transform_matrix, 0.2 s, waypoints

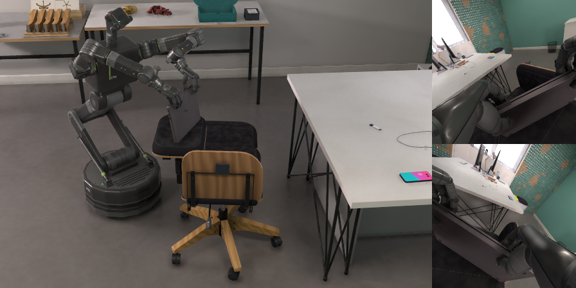R 656 -4 990, 6 23 -97, 84 51 18, 11, tips 15 31 124, 22 57 126, 5 57 125, -13 55 121, -27 53 109. L 583 152 986, 29 -24 -93, -90 -41 -17, 19, tips 15 -24 124, 21 -58 125, 4 -57 125, -13 -55 122, -28 -56 110. Base. Camera 2528 -1397 2197, -63 57 -53, 66 75 1
right matrix: -0.538 0.841 0.060 0.656 0.827 0.512 0.234 -0.004 0.167 0.176 -0.970 0.990; gripper: 0.011; thumb: 0.015 0.031 0.124; index: 0.022 0.057 0.126; middle: 0.005 0.057 0.125; ring: -0.013 0.055 0.121; little: -0.027 0.053 0.109
left matrix: 0.335 -0.897 0.290 0.583 -0.881 -0.407 -0.241 0.152 0.334 -0.175 -0.926 0.986; gripper: 0.019; thumb: 0.015 -0.024 0.124; index: 0.021 -0.058 0.125; middle: 0.004 -0.057 0.125; ring: -0.013 -0.055 0.122; little: -0.028 -0.056 0.110
base: 0.000 0.000 0.000

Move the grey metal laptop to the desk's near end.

right matrix: -0.542 0.838 0.070 0.656 0.824 0.512 0.242 -0.005 0.167 0.189 -0.968 0.992; gripper: 0.000; thumb: 0.015 0.071 0.104; index: 0.019 0.029 0.112; middle: 0.005 0.048 0.120; ring: -0.012 0.053 0.120; little: -0.024 0.050 0.108
left matrix: 0.335 -0.896 0.293 0.583 -0.876 -0.411 -0.254 0.152 0.348 -0.171 -0.922 0.987; gripper: 0.000; thumb: 0.015 -0.026 0.124; index: 0.021 -0.052 0.125; middle: 0.004 -0.052 0.125; ring: -0.013 -0.052 0.122; little: -0.028 -0.054 0.110
base: 0.000 0.001 -0.001
